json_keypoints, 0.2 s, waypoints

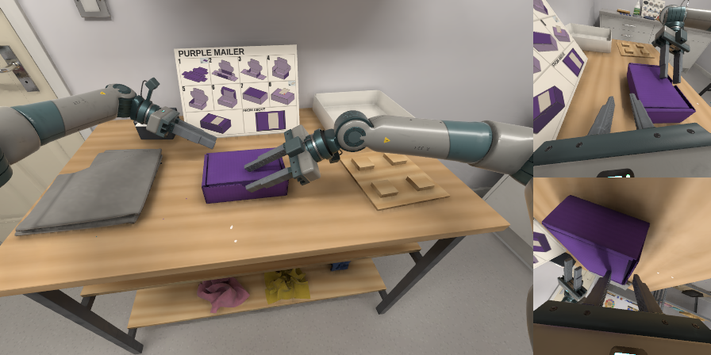R 563 -41 74, 18 82 -55, -96 4 -27, 50. L 741 62 75, -17 -86 -48, -96 3 27, 36. Base. Camera 138 -14 461, 73 -11 -68, -16 -99 0
{"right": {"points": [541.4, -139.2, 139.5, 597.0, -42.7, 82.9, 529.7, -40.1, 64.3]}, "left": {"points": [760.6, 164.8, 132.5, 713.7, 62.6, 82.3, 767.6, 60.8, 66.9]}, "base": [0.0, 0.0, 0.000]}

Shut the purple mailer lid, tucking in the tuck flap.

{"right": {"points": [541.2, -138.6, 136.6, 596.7, -42.2, 79.6, 529.4, -39.6, 61.2]}, "left": {"points": [748.0, 225.1, 159.9, 702.4, 122.6, 108.8, 756.7, 120.8, 94.8]}}
